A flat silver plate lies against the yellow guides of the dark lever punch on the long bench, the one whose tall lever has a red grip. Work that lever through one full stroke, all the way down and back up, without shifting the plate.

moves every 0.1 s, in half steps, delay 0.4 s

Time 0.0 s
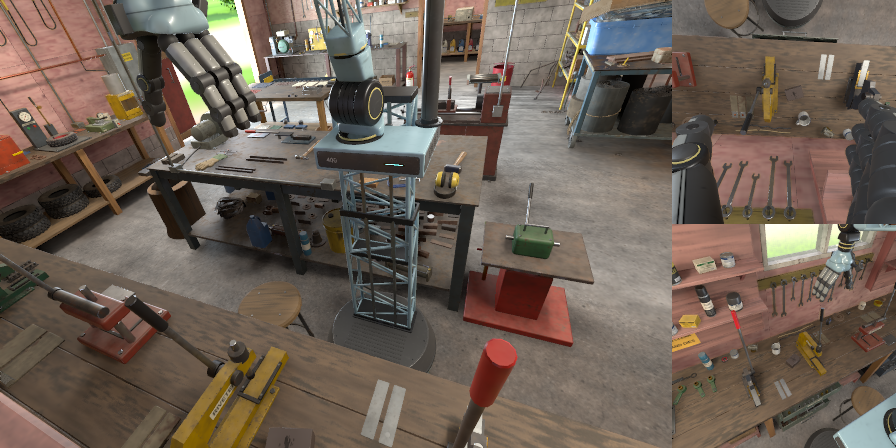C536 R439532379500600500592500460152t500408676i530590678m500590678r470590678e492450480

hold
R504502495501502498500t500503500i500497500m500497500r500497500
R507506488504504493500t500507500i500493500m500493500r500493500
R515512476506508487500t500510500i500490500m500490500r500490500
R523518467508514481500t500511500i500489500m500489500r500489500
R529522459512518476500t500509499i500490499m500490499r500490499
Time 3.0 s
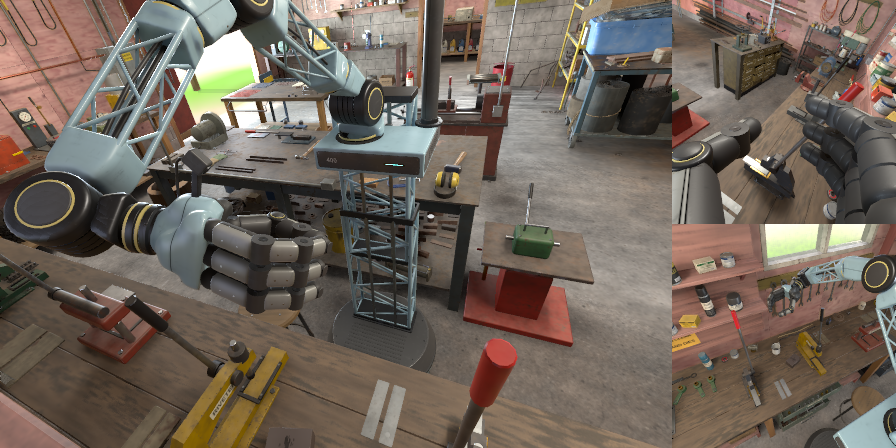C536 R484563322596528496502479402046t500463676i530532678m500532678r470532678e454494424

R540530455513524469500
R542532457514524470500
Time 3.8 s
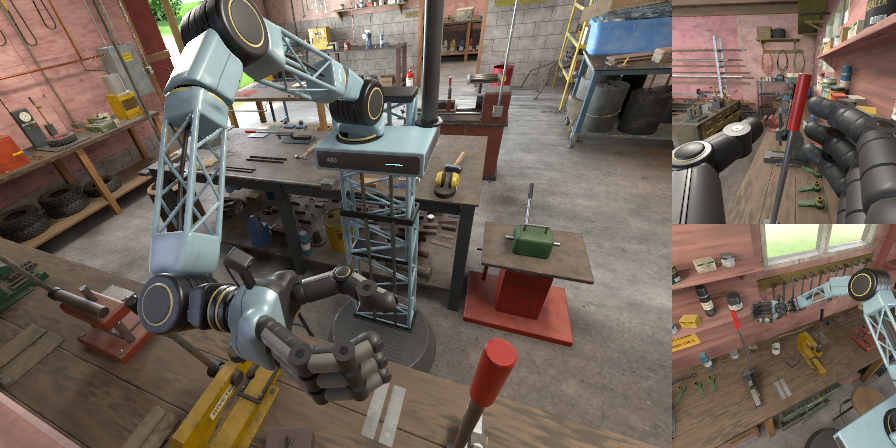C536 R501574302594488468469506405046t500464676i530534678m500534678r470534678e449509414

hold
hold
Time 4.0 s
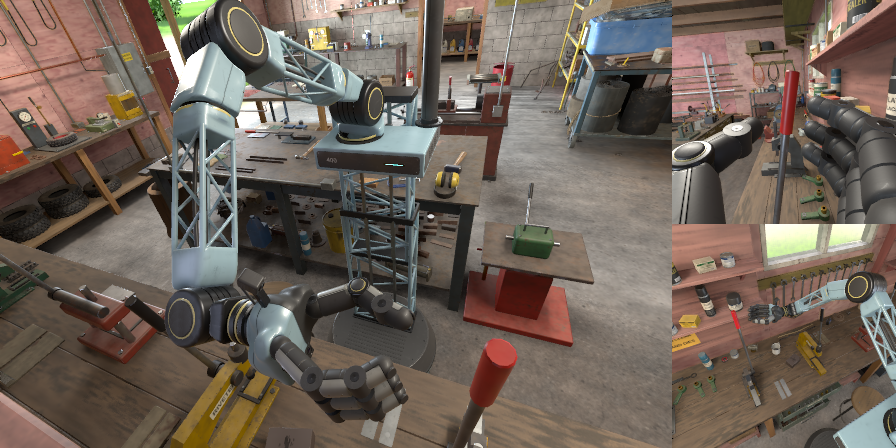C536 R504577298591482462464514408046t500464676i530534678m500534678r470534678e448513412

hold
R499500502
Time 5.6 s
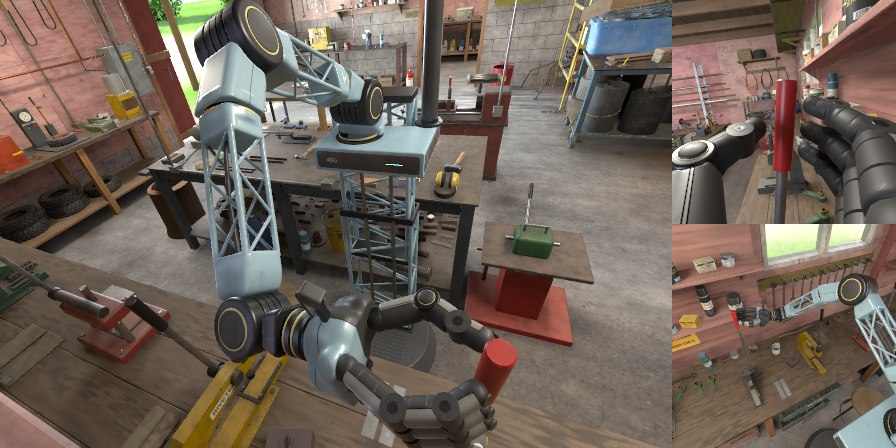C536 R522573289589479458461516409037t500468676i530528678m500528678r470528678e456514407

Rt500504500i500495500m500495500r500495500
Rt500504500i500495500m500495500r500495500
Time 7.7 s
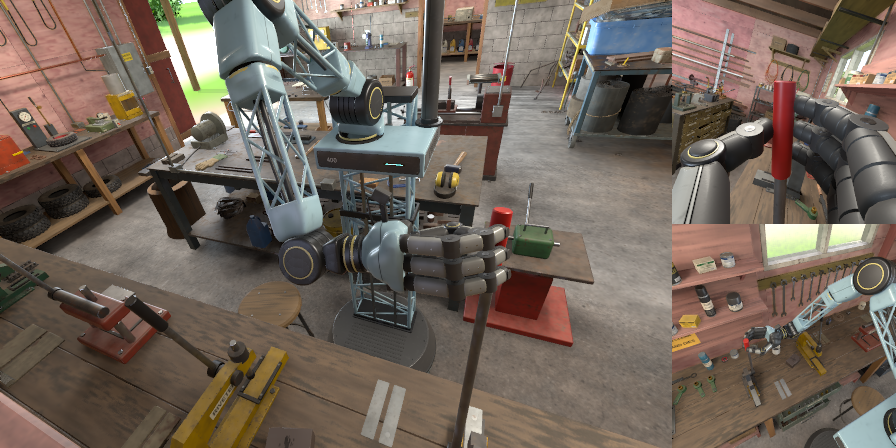C536 R544576334595482474470471409017t500478675i530518677m500518677r470517677e459495419

R536558585476492516500
R534562581476492516500
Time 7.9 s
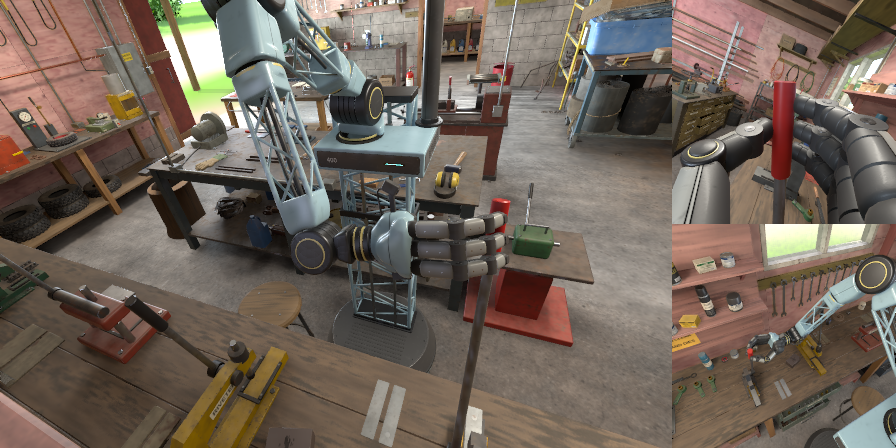C536 R548580344596484477473462412017t500478675i530517677m500518677r470516677e460494420

R531566578477492518500t500522490i500491497r500490497
R531570575477492518500e517514480
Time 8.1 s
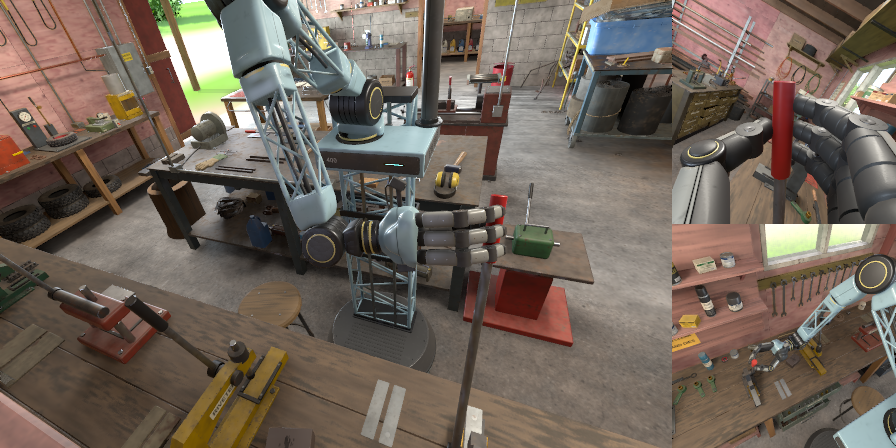C536 R552585354597488481477452415017t500478675i530517677m500518677r470516677e461493420

R529574571476492519500
R527578567478492520500
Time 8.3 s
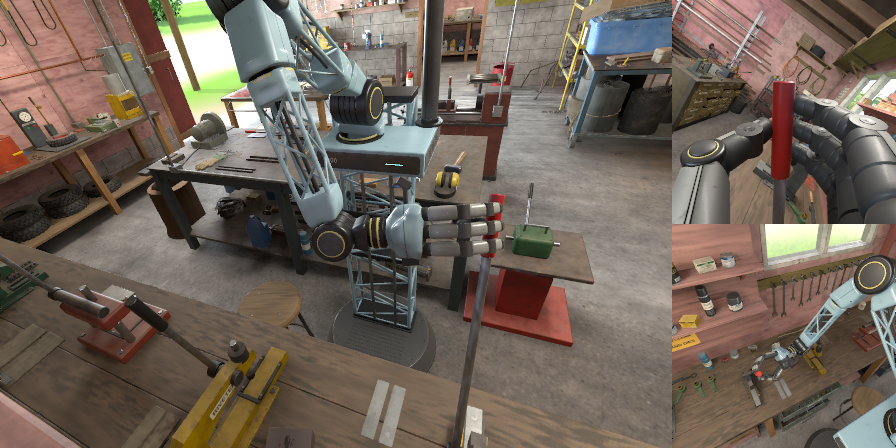C536 R556591363598491483481444420017t500477675i530517677m500518677r470516677e462494419

R522576560480494517500
R519572552482496516500
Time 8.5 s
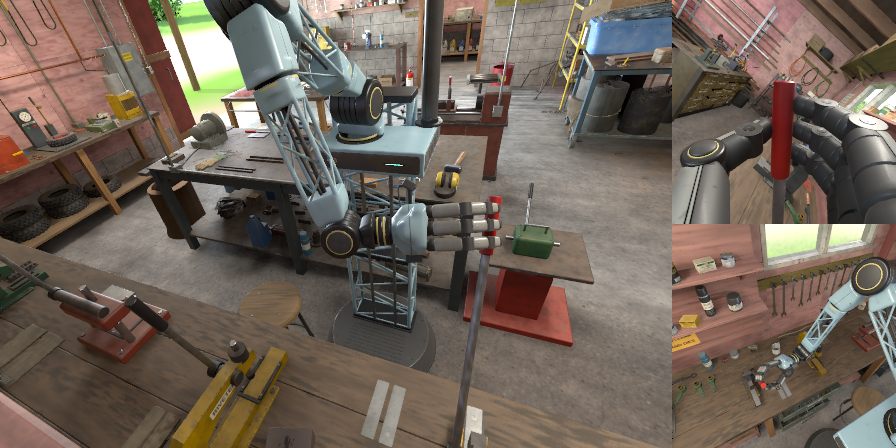C536 R560598371599495486486436425017t500477676i530516677m500517677r470516677e462496417

R515566544484496516500
R510556537487496515500i500493498m500490497
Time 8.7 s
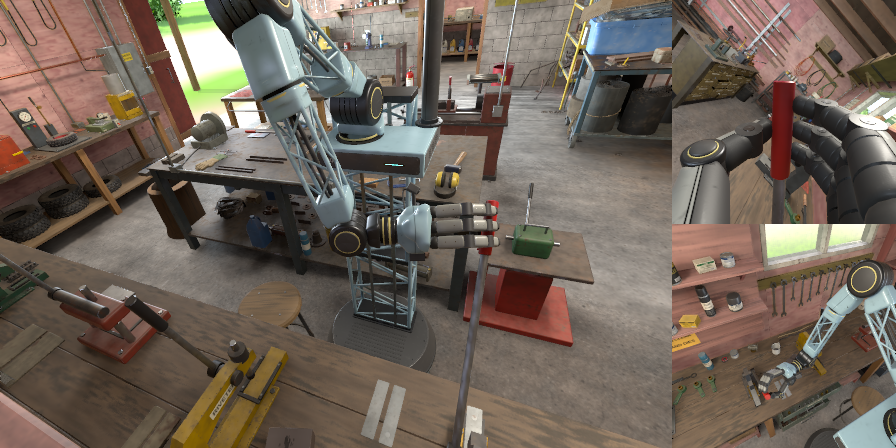C536 R563606379599499488491428431017t500477676i530516677m500517677r470515677e463498414

R504546529490496512500e514516483
R501540524492498509500
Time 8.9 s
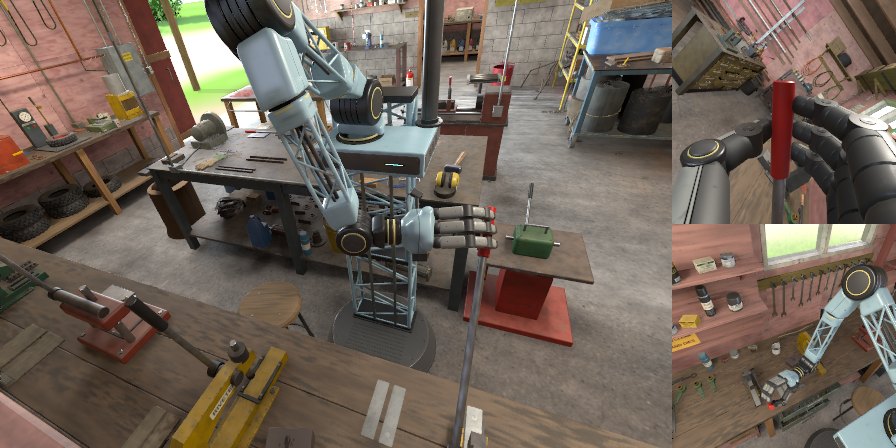C536 R566614385599503489496422437017t500477676i530516677m500517677r470515677e463502411

R499534520494498508500
R497530519495498509500i500488497m500487497
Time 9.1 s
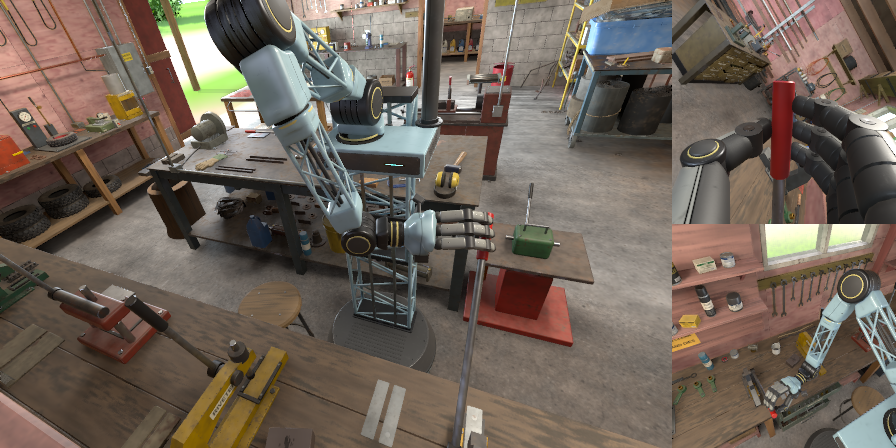C536 R568621390599507489500418443017t500477676i530516676m500517677r470515677e463507408

R500526516498498509500
R503524513499498507500t500516493
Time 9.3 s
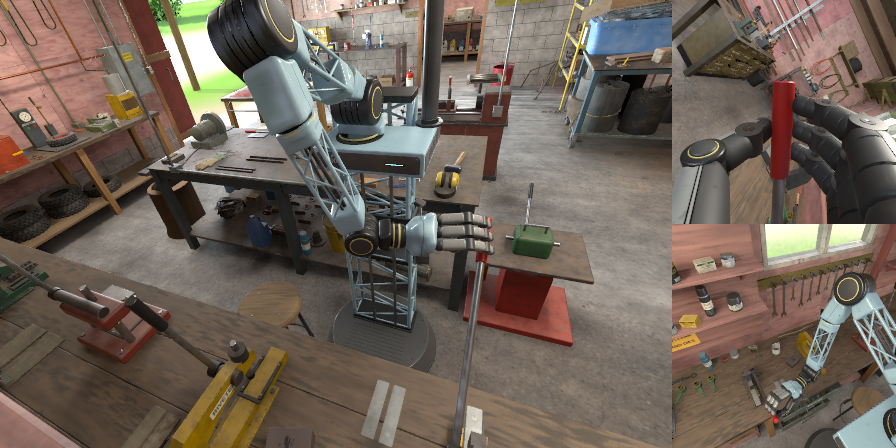C536 R569626393599509490503415447017t500477676i530516676m500518677r470515677e464510406

R504520511m500480494r500482494
R505516509501500506500t500512494
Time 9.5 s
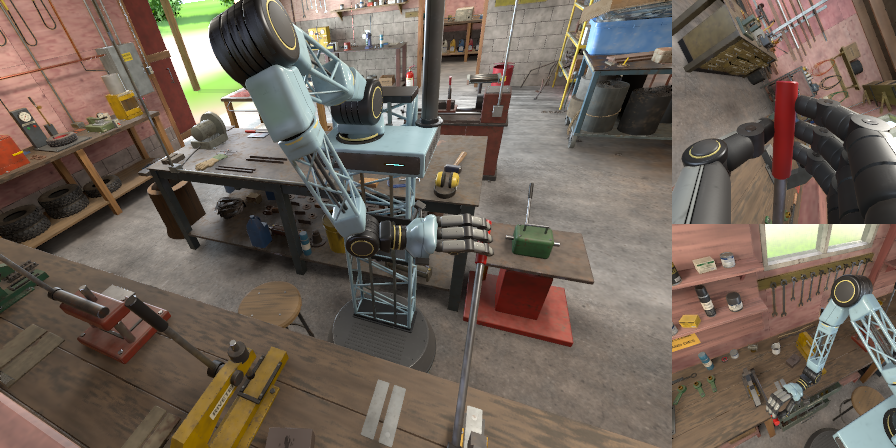C536 R569629394599510489503414450018t500480675i530520677m500521678r470518678e464512404

hold
hold
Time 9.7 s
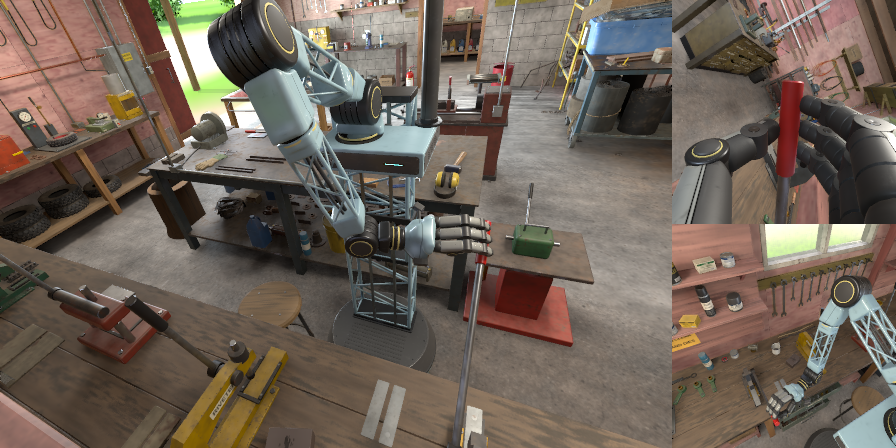C536 R569630395599511490505413451017t500485673i530525679m500525679r470523680e464513404

R505504504503500505500
R503492497507500504500
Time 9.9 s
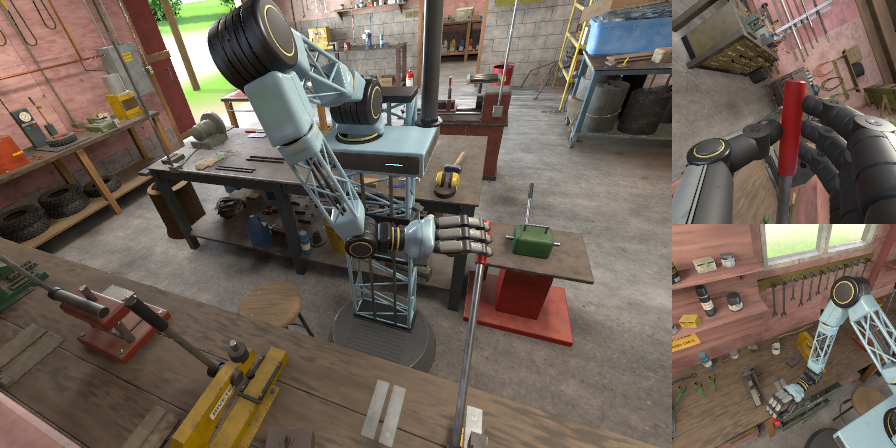C536 R569631396599511490505413452017t500487672i530527680m500527680r470525680e464514403

R502478488512500502500
R500460479513500497500
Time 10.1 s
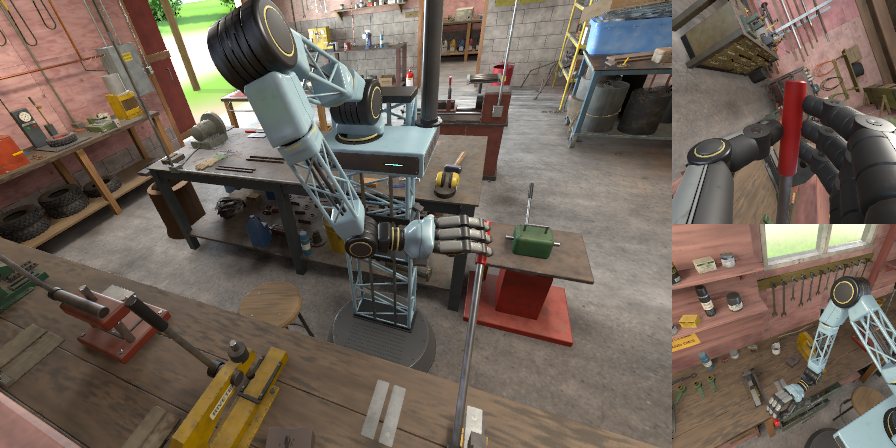C536 R569631396599511490505413452017t500487672i530527680m500528680r470525680e463514403

R492438462518502491500i500482494m500481494r500483493
R488420449523504488500i500485495m500484495r500485494e506446534
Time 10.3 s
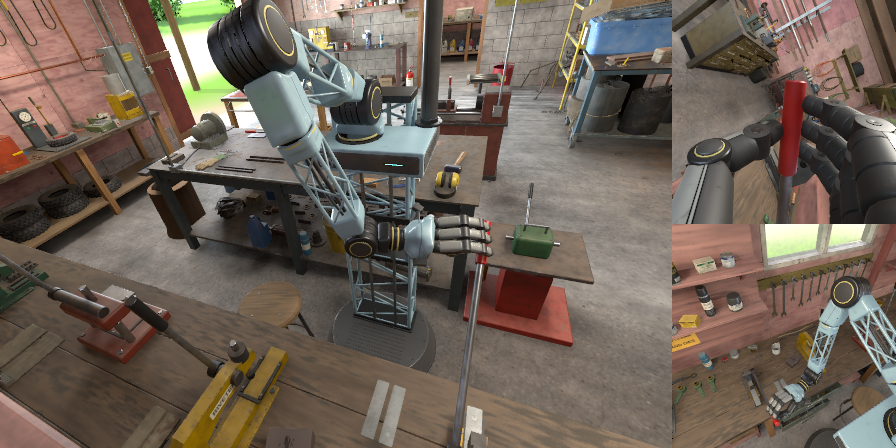C536 R568631395599511490505413451017t500487672i530527680m500527680r470525680e463513404

R483412439526504485500t500516493i500487495r500487494e505448535
R480414434524504484500e500458531
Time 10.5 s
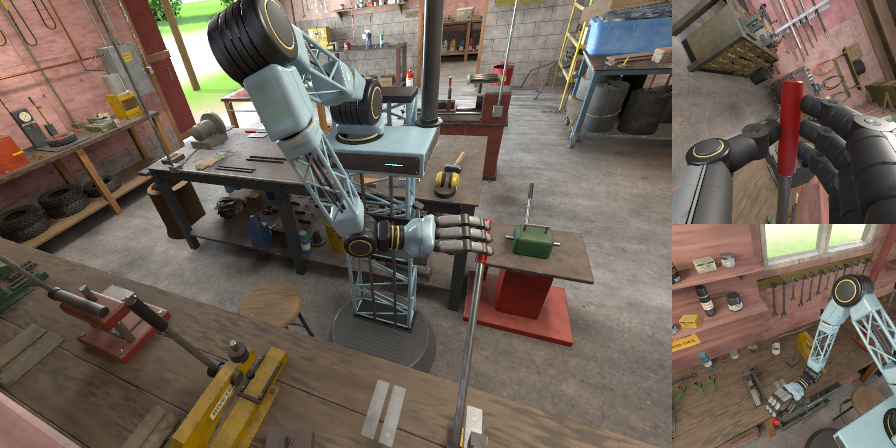C536 R568628394599511490505415448016t500485673i530524679m500525680r470523680e464511405

R478418430524506484500
R476422425524508484500
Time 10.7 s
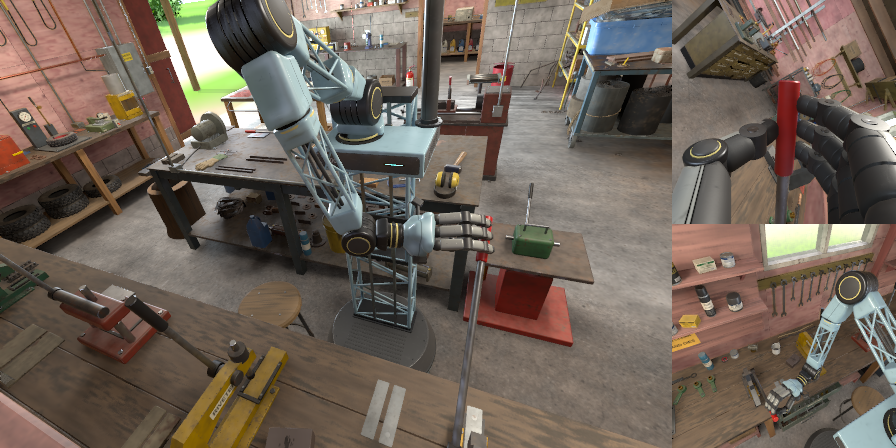C536 R567622391599509491502418443016t500482673i530521679m500522679r470520680e464506408

R474426421525508482500
R474430419525508482500
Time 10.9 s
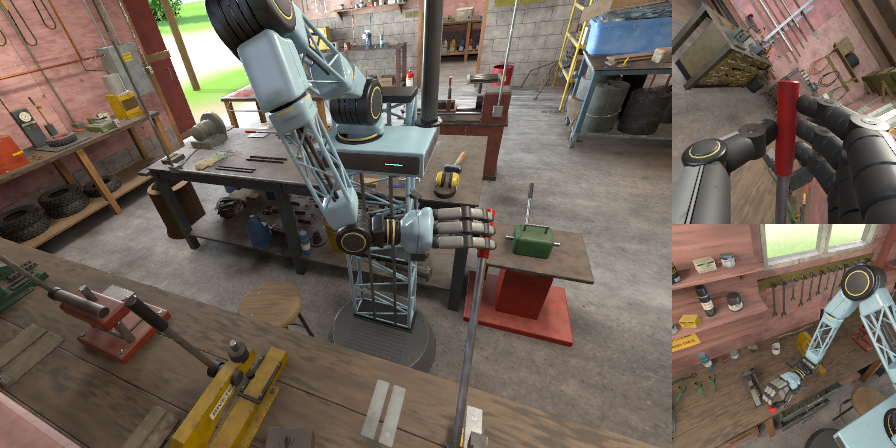C536 R564613385599506491498424436016t500482673i530521679m500522679r470520680e464500412

R472434414524508484500
R469438412524508484500e496494507
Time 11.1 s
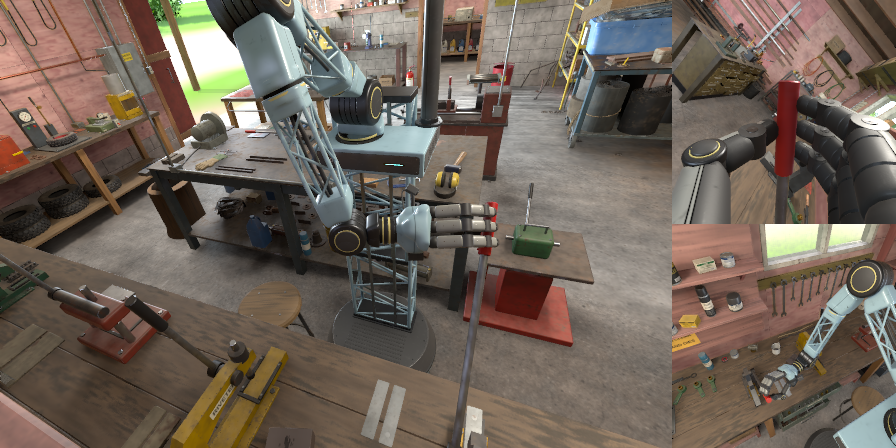C536 R561605378599501490494430429016t500483673i530521679m500522679r470521679e464496415

R469444409524510484500e497500503
R468448408524510484500e494504501
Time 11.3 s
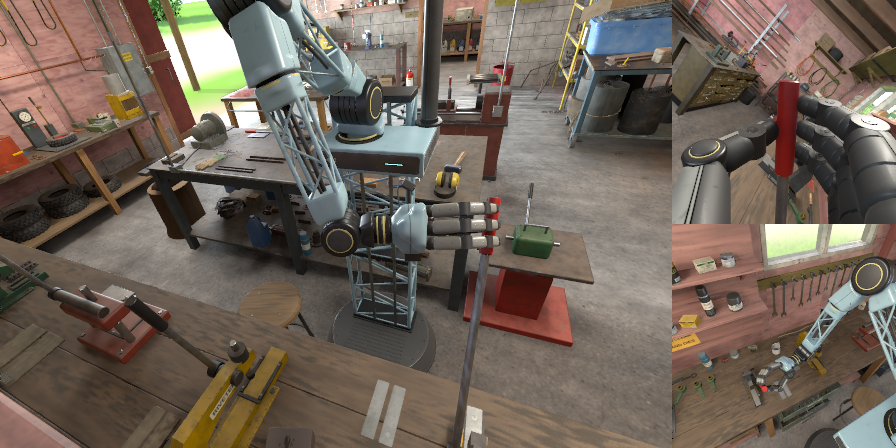C536 R558597371599497488489437423016t500483672i530521679m500522679r470521680e463494418

R467454405526510485500
R466458404526510485500
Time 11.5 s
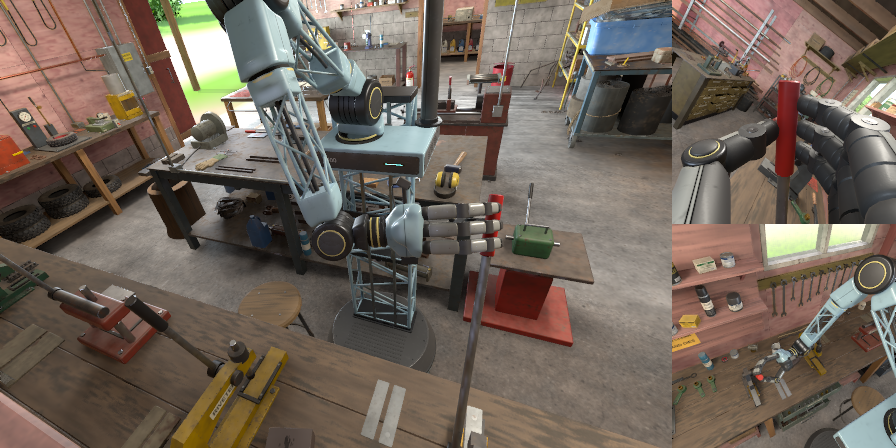C536 R555590362599493486484445418016t500483672i530522679m500523679r470521680e462493419

R466464401524510486500
R464470400524510486500
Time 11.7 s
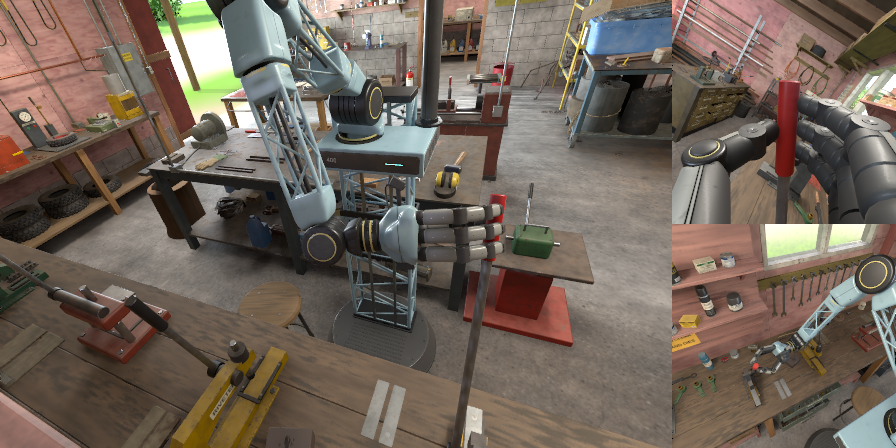C536 R551584353598489484480453414016t500483672i530522679m500523680r470521680e462493420

R462474398526510488500
R462480395526512488500e498524480
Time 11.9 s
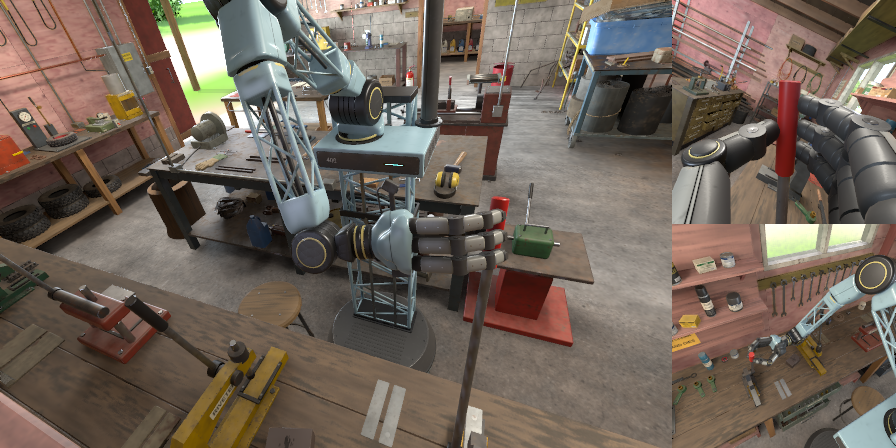C536 R547580344597485480476463410016t500484672i530522679m500523680r470521680e461494419

R462486395526512488500e501528477
R462492398526510488500t500514496i500483494m500483494r500484494e499532476
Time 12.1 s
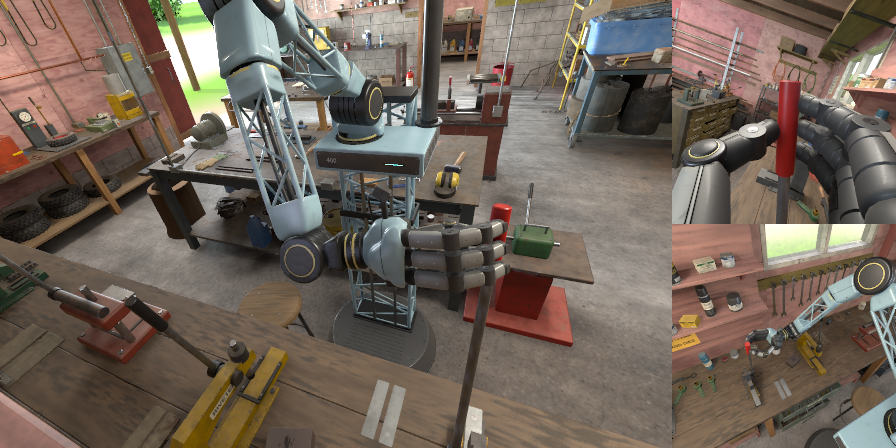C536 R542576334596483477473472408016t500484672i530523679m500523680r470522680e459496418

R466496407525510489500
R470500415522510492500t500510497i500487496m500487496r500488496
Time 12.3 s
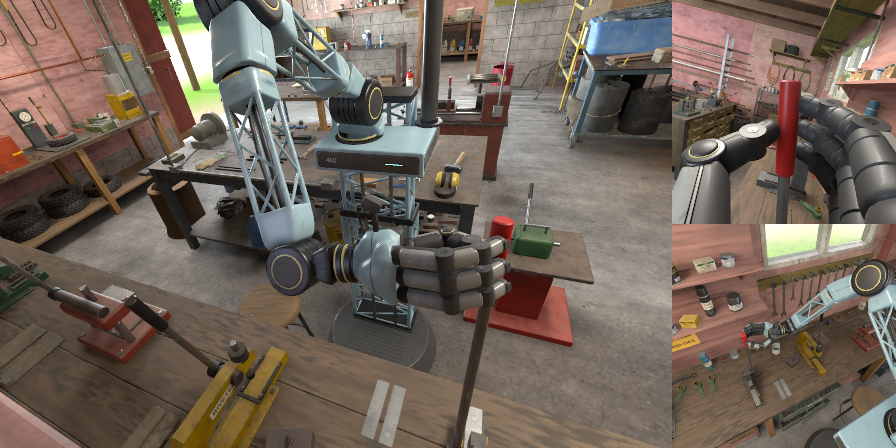C536 R538573324595481474470482406016t500484671i530523679m500523680r470522680e458499416

R475502430518510494500t500503499i500496499m500496499r500496499
R482504443515508494500t500499500i500501500m500501500r500500499
